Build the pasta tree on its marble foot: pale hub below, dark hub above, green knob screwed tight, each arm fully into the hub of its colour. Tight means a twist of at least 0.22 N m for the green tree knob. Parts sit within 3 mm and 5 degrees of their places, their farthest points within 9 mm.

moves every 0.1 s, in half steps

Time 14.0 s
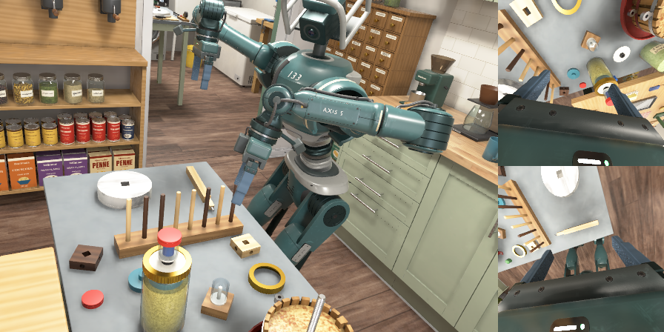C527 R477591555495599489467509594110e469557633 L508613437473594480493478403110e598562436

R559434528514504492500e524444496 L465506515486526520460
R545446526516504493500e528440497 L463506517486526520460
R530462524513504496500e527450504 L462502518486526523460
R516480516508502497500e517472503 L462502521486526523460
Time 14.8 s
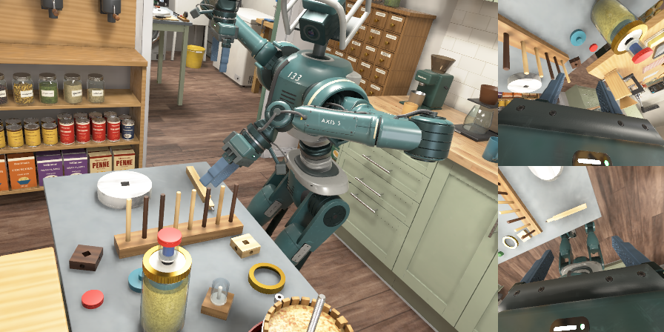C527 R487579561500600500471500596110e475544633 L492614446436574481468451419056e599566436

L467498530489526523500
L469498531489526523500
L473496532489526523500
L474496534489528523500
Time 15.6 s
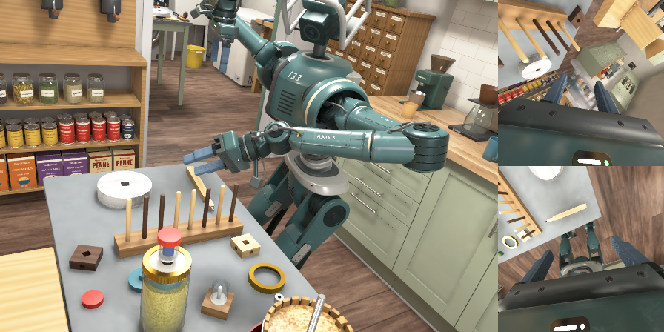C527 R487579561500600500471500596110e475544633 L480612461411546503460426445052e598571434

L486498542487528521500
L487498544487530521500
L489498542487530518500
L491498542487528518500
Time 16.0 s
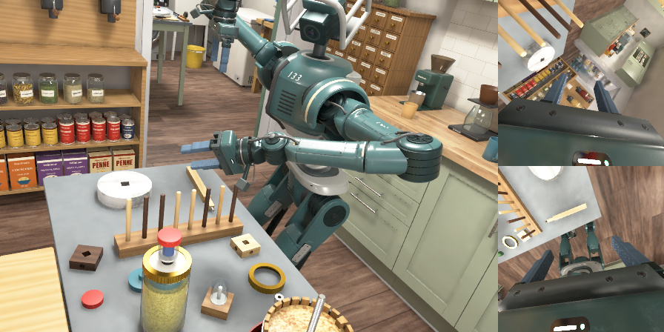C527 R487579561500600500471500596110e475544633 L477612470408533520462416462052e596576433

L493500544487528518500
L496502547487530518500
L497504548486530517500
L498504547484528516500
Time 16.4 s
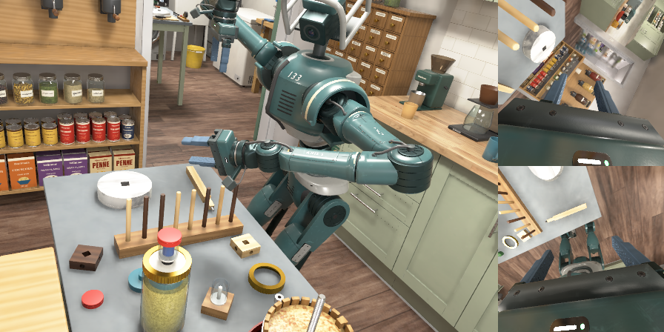C527 R487579561500600500471500596110e475544633 L476612479410524535466409477052e593582432

L498506547484530516500
L501506547484530516500
L503508548483530514500
L503510548484528513500
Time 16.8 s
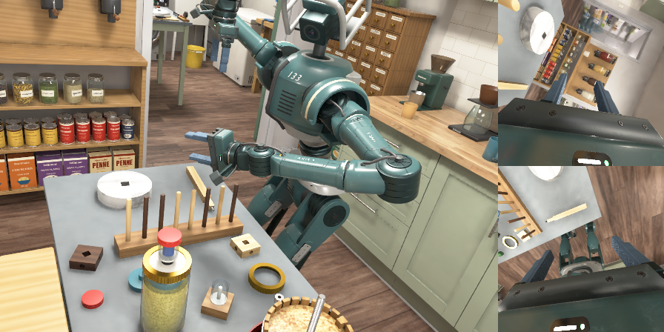C527 R487579561500600500471500596110e475544633 L476614490417519553475403496052e588588431

L503512548484528513500
L504514547482530513500
L504516547480530514500
L506518548479528513500
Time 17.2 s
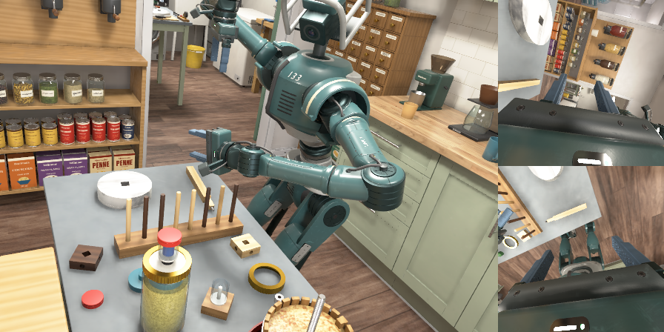C527 R487579561500600500471500596110e475544633 L477617502430520569488402516052e581593430

L507518547480528511500
L507518547480528511500
L506522545479528513500
L506522542477526511500
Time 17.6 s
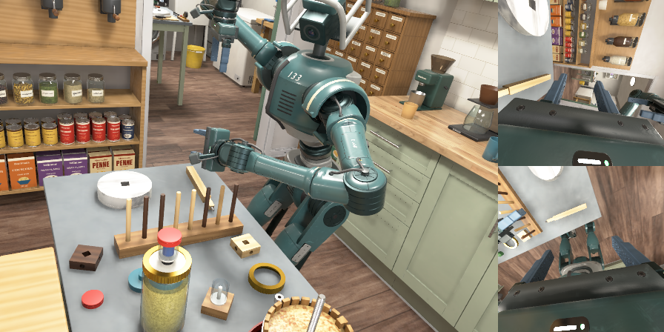C527 R487579561500600500471500596110e475544633 L478621513444526579503406533052e573597430

L507524544477526511500
L507526544477528511500
L507528544477528511500
L506528542476526510500
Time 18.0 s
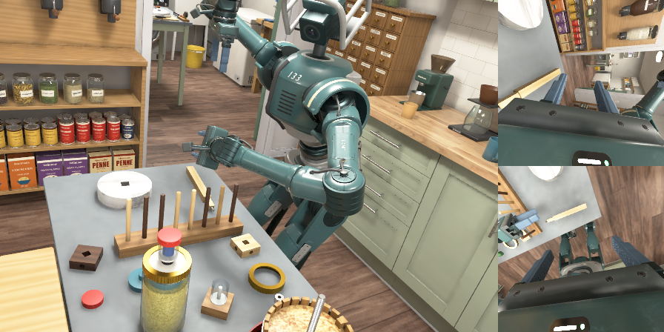C527 R487579561500600500471500596110e475544633 L480627523459536584519414547052e562600431

L506528540476524510500
L507530538475524511500
L506530537475524511500
L504530535475526511500
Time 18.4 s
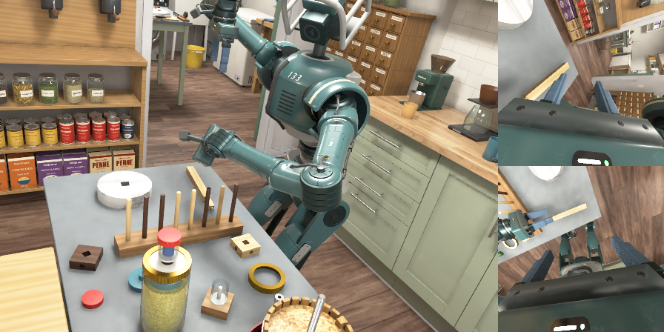C527 R487579561500600500471500596110e475544633 L481634531471549582536426557052e551600434

L504532535476524510500
L504532533477524511500
L503532531476524513500
L504532530473522513500
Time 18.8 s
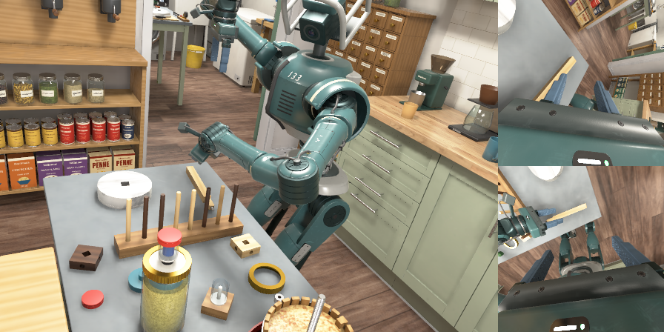C527 R487579561500600500471500596110e475544633 L482640538480561577551439561052e539601439

L503532528475522514500
L503532525475524514500
L503532523475524514500
L501530521476522516500
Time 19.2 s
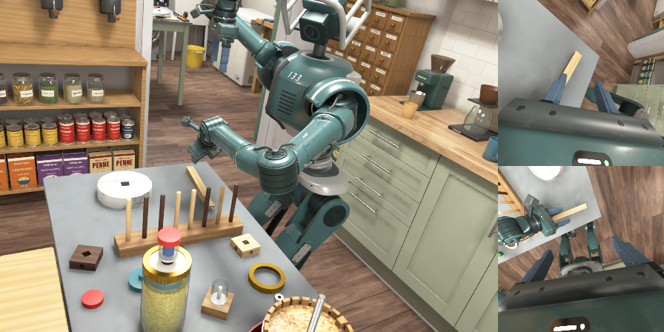C527 R487579561500600500471500596110e475544633 L483649545486575565570461560052e529600445

L500528520476522516500
L501528516477522517500
L500528511479522518500
L500526508479522518500
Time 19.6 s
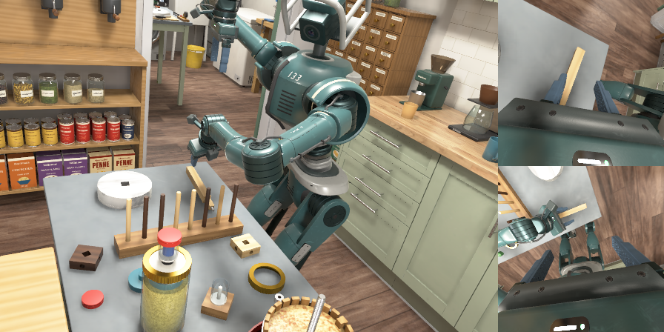C527 R487579561500600500471500596110e475544633 L483655549486583553583481552052e521599451

L499524507479522518500
L499524504482520516500
L499528501486514514500
L500534500494508508500
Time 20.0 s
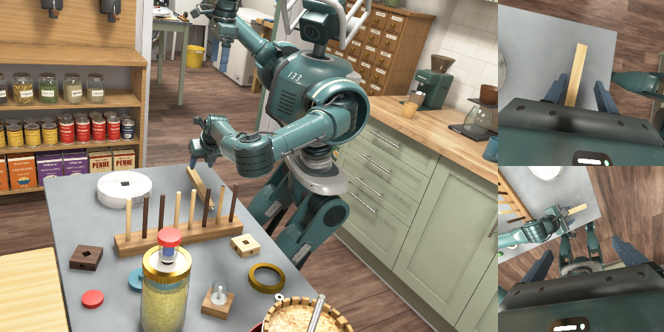C527 R487579561500600500471500596110e475544633 L482661550482588543591499541052e516599456

L501534499499502501500
L501522499
L500508500500500500500
hold
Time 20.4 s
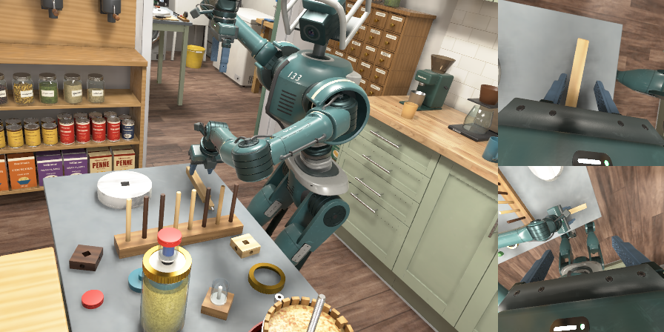C527 R487579561500600500471500596110e475544633 L482666549482588543592500540052e517602456

hold
L492508497
L486518494500498500500
L492526497e499506504
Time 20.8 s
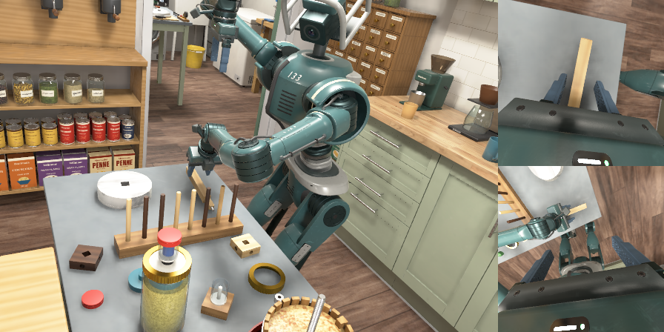C527 R487579561500600500471500596110e475544633 L481668549481588543592500540052e517603457

L497530500
L500530500
L501526499
L500516500
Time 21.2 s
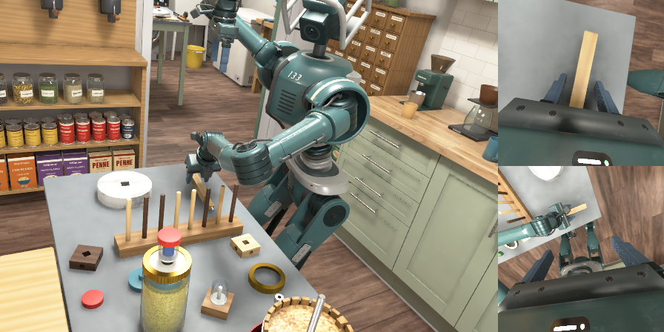C527 R487579561500600500471500596110e475544633 L480674549481588543592500540052e517605458

hold
hold
L500498500500500500460
L500498500500500500460
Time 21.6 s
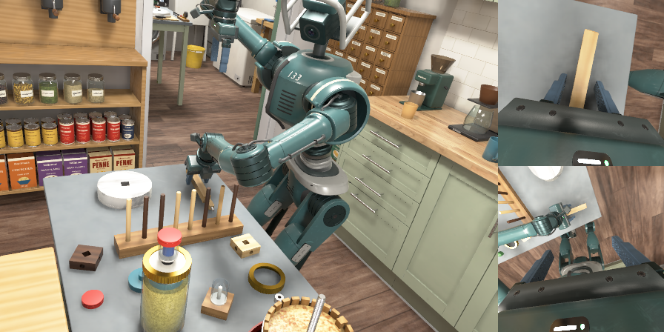C527 R487579561500600500471500596110e475544633 L480675549481588543592500540052e517606458

L500500500500500500460
L500500500500500500460
L500500500500500500466
hold
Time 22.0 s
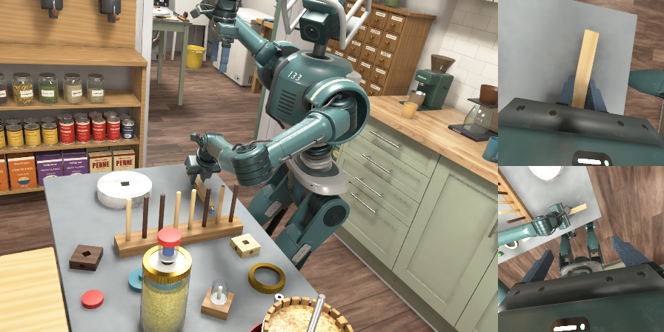C527 R487579561500600500471500596110e475544633 L480675549481588543592500540023e517606458

hold
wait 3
L499478499
L499456499
L500446500506496497500
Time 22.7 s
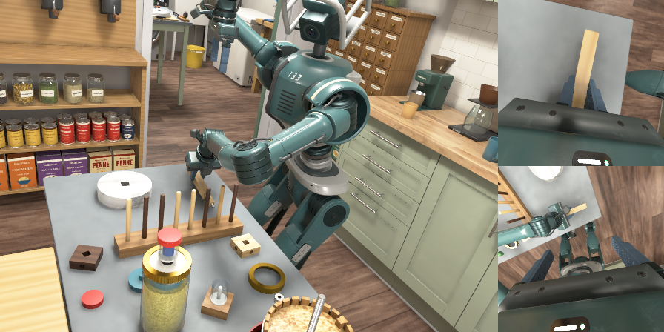C527 R487579561500600500471500596110e475544633 L480670549481588543592500540023e517603457

L501444504513492493500
L500446506518488487500
L497448508524486484500
L496444510527484485500
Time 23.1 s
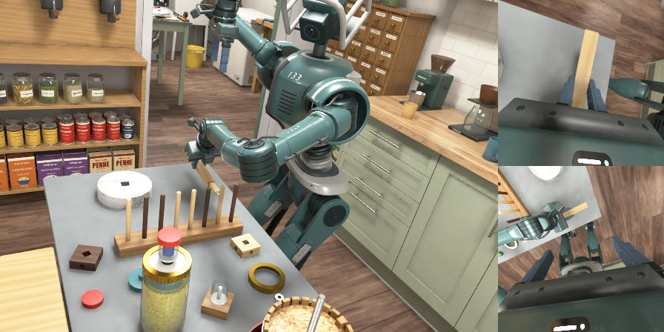C527 R487579561500600500471500596110e475544633 L480658550484583553587486547023e519600453

L496440510528482483500e517494483
L493436510528482483500e516488482
L490434510528484483500
L489430508528484483500
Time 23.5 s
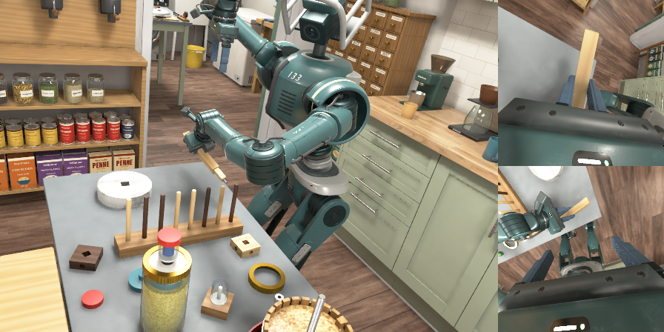C527 R487579561500600500471500596110e475544633 L479644552486572568577465553023e523599449

L487428507528482483500
L489428506528482483500
L489426503527484482500
L486426500527484482500
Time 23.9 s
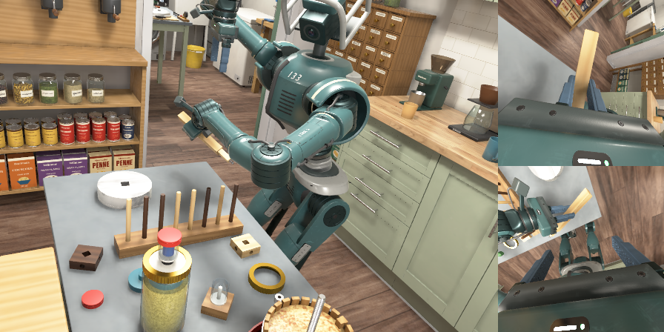C527 R487579561500600500471500596110e475544633 L476627553485558580564443552023e526599446

L484428499528482483500
L484430496528482483500
L486432494528484483500
L484432493527484482500
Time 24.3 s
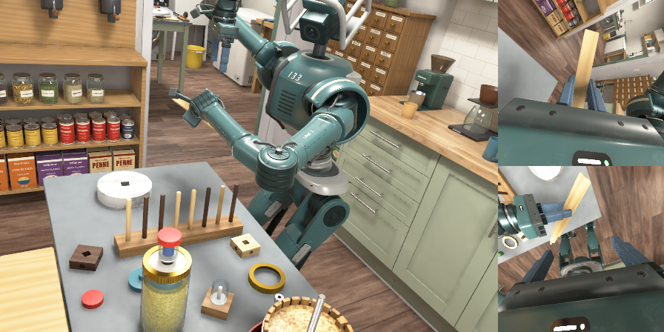C527 R487579561500600500471500596110e475544633 L473611552481541589548425545023e529599444

L483436489527484482500
L483438486527482482500
L484440484527482482500
L484442482527484482500
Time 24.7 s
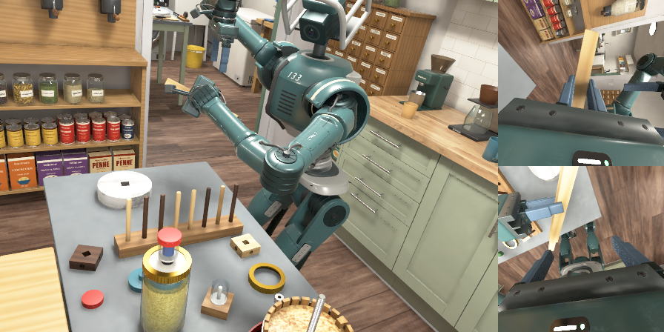C527 R487579561500600500471500596110e475544633 L469597549474526593531411534023e532598442

L483446480527484482500
L482450479527484482500
L482454476527484482500
L482458473527484482500
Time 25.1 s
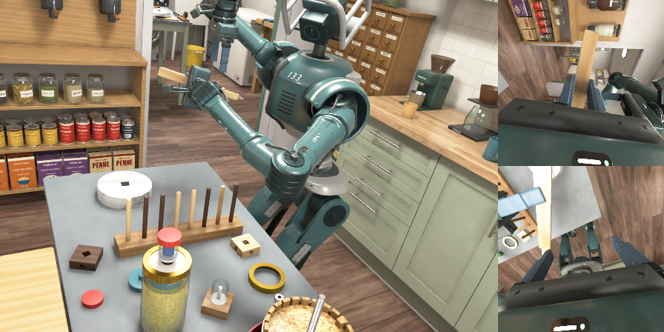C527 R487579561500600500471500596110e475544633 L465586544465511593514402517023e535599440

L483460472527484482500
L482464470528484480500
L482468470528484480500
L482472470525482480500
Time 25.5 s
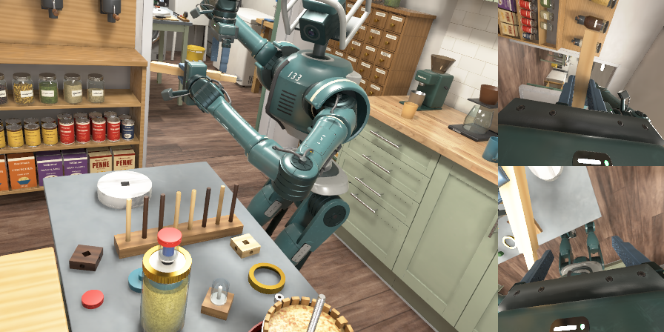C527 R487579561500600500471500596110e475544633 L461578538454497589498400496023e539599438

L480476469525482480500
L480480469525484480500
L479484470527484479500
L479488470525484480500
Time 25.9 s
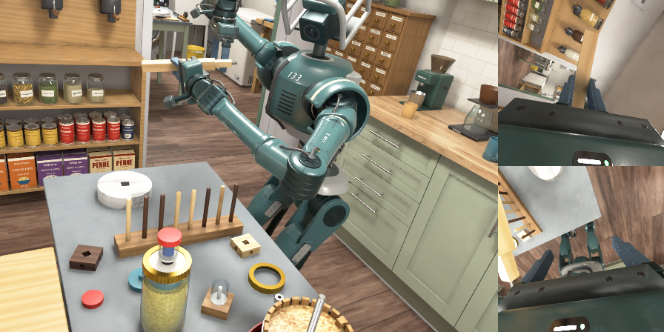C527 R487579561500600500471500596110e475544633 L457573531442488581485404475023e543596436

L479492470525484480500
L480496472525482480500
L480502472525482480500
L479506473525482480500
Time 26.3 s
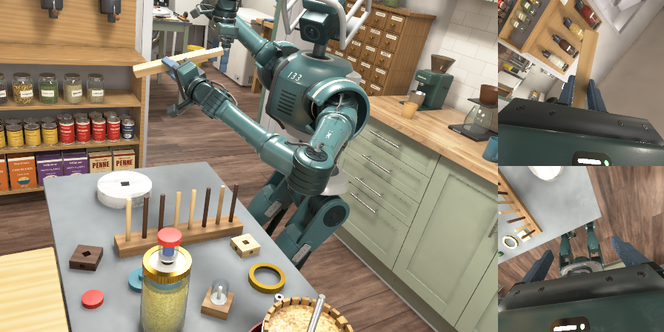C527 R487579561500600500471500596110e475544633 L453572525431484571476413457023e545592435

L477510474524482479500
L477514477524482479500
L477518480524482479500
L477522483524480479500
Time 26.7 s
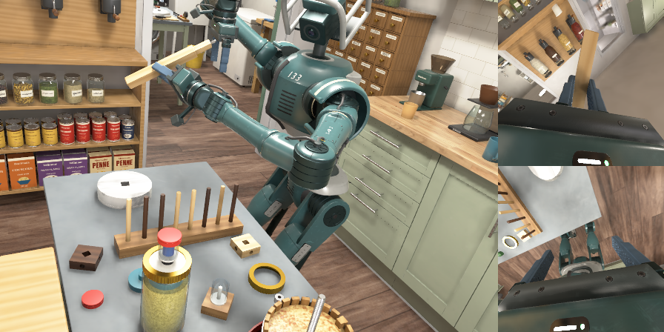C527 R487579561500600500471500596110e475544633 L447575519419484556470430435023e544588434

L477526483524480479500
L477532486523480480500
L476536490523480480500
L477540491523478480500
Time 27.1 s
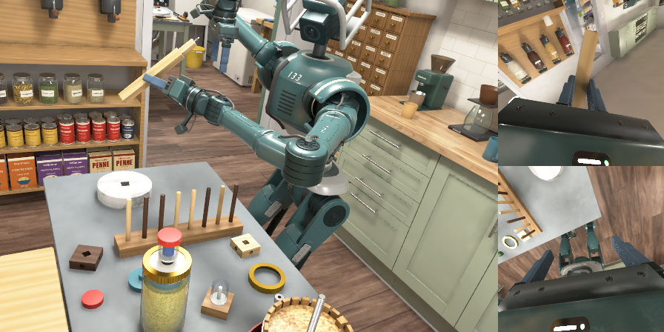C527 R487579561500600500471500596110e475544633 L442582516409489539472448419023e540589436

L477542494521478479500
L479548499521478479500
L479552499520478480500
L479554501520476480500
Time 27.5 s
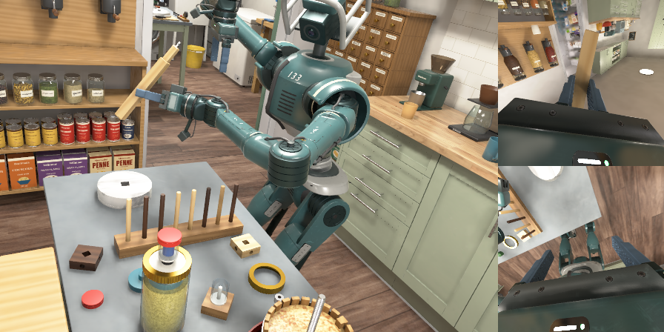C527 R487579561500600500471500596110e475544633 L437593515402499522480466408023e533593441

L480558503520476480500e460524531
L483562506518476479500e460524534
L483562506517474480500e460528537
L483564508517474480500e460528540
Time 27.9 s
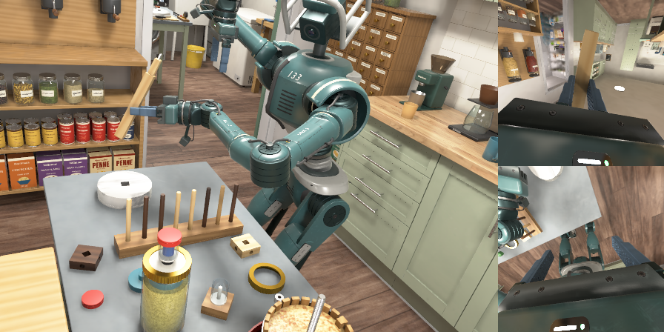C527 R487579561500600500471500596110e475544633 L433607516401512504494483402023e524599448

L486568508517474480500e462530544
L489568508514474480500
L491568508514474480500
L493564507514472480500
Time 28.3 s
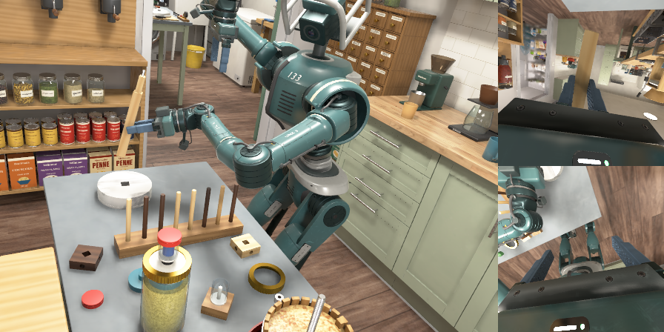C527 R487579561500600500471500596110e475544633 L430622518405528486513494401023e517607458

L494562506511472480500e473524549
L497558503510472479500e477520545
L501554501510474482500e482520541
L501548501507484487500
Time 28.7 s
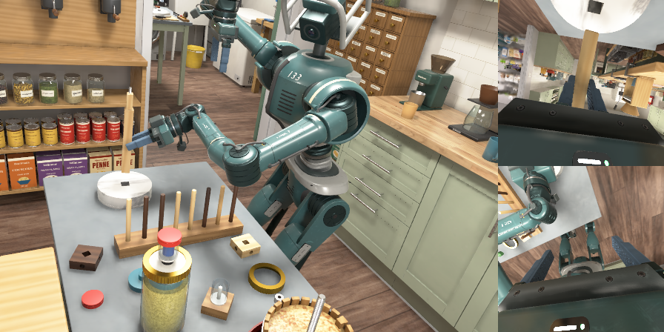C527 R487579561500600500471500596110e475544633 L429636518415544470533500406023e512612469

L501538501503494494500
L501522499501498499500
hold
hold
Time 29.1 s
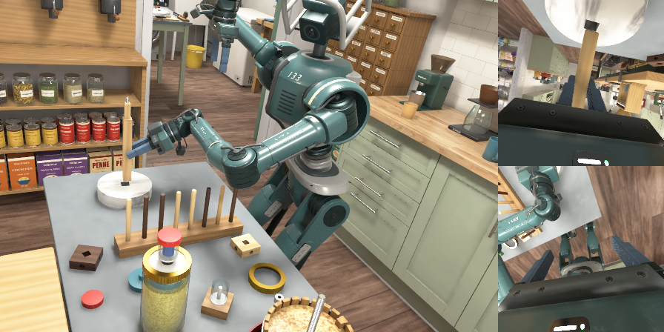C527 R487579561500600500471500596110e475544633 L429641518418547468536500407023e512615470

hold
L497504503499500501500
L496510504499498504500
L497514503
L500512500
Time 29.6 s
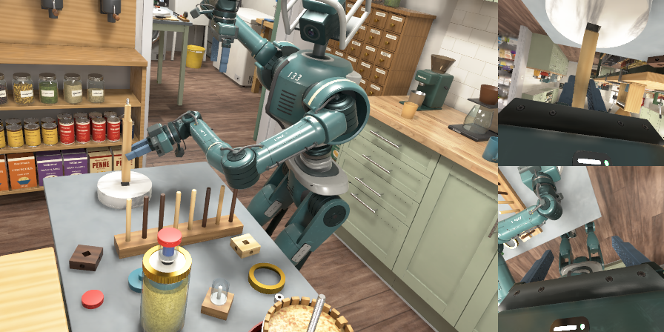C527 R487579561500600500471500596110e475544633 L429643519417545467537500407023e512616472

L501510499
L501512499
L500512500
L500510500
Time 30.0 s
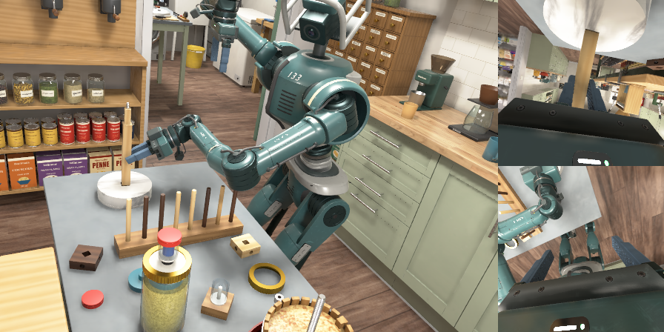C527 R487579561500600500471500596110e475544633 L429646519417545467537500407023e512617472

L500506500
hold
hold
L501512501
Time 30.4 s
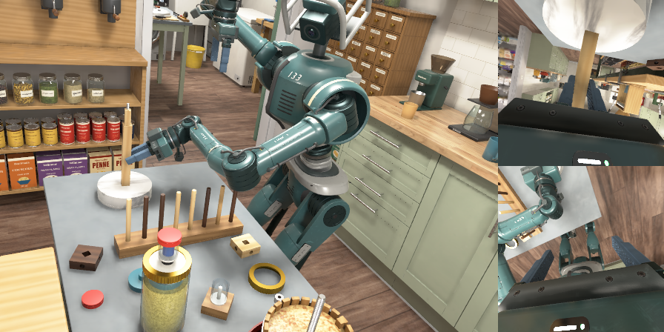C527 R487579561500600500471500596110e475544633 L429646519417545467537500407023e512618472

L501522501
L500530500
L500536500
L500542500e503508503
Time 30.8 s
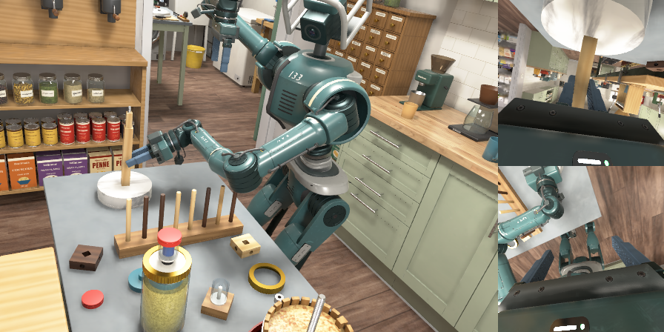C527 R488579562500600500471500596110e475544633 L429649519416543466537500407023e513619473

L500546500
L500544500
L500542500
L500536500
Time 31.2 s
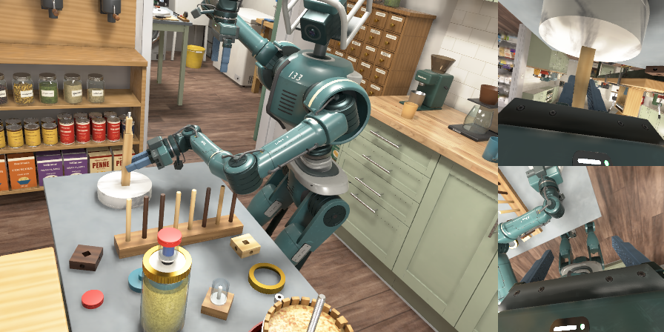C527 R488579562500600500471500596110e475544633 L429653519416543467537500407023e513621473

hold
L500528500
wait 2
L500526500
L500530500
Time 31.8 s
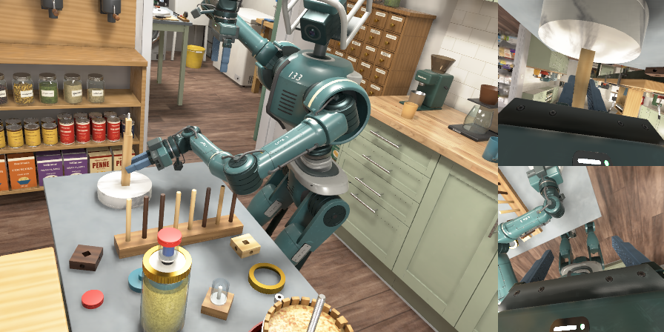C527 R488579562500600500471500596110e475544633 L429653519416543466537500407023e514621473

hold
hold
L500518500
L500506500501500493529
L500504500
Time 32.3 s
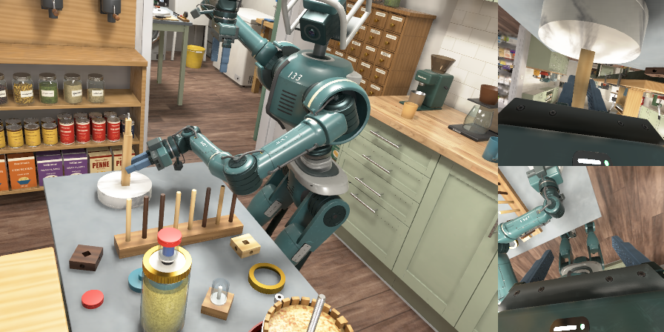C527 R487579561500600500471500596110e475544633 L429654519417544467537499407028e514621473

L499494501501500499500
hold
hold
hold
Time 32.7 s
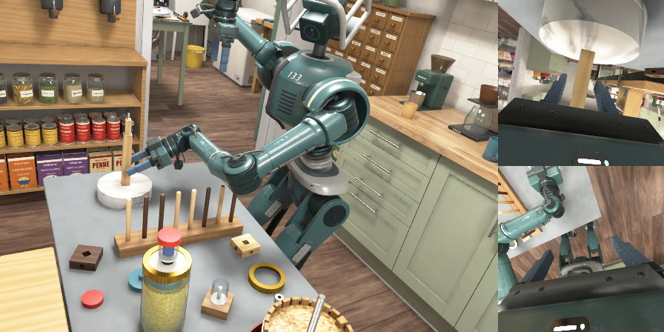C527 R487579561500600500471500596110e475544633 L429654519417545467537500407052e513621473

hold
hold
L518492507
L537482514e503496492
L547476518e501494490
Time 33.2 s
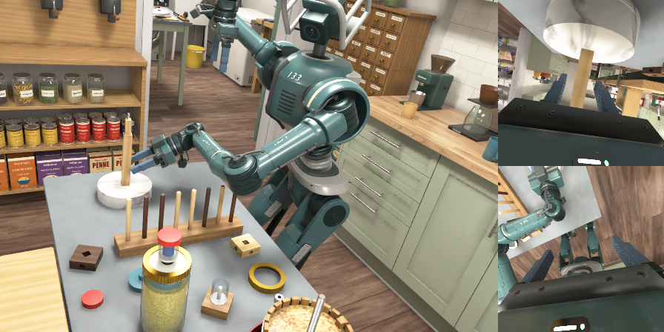C527 R487579561500600500471500596110e475544633 L433652520417545467537500407052e514620472

L551474517500504497500
L548478506497514489500
L541480487496522479536
R500500500 L542480469496526476500
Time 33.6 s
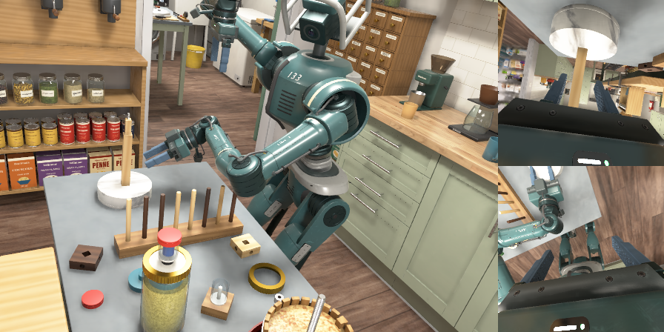C527 R487579562500600500471500596110e475544633 L442647522418550473530497405052e516618466

L550476459496526476500
L555474453496526476500e548452424
L558472451496528476500e558444420
L561470451499528476500
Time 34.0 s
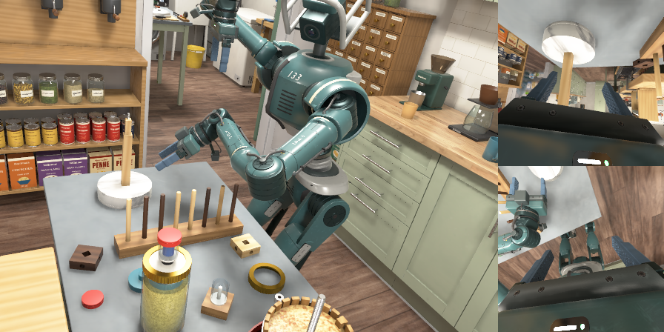C527 R487579562500600500471500596110e475544633 L455641511425566489505489401088e527607449

L565468449499528476500
L567468451497528477500
L567470451497528477500
L567470448499530476500
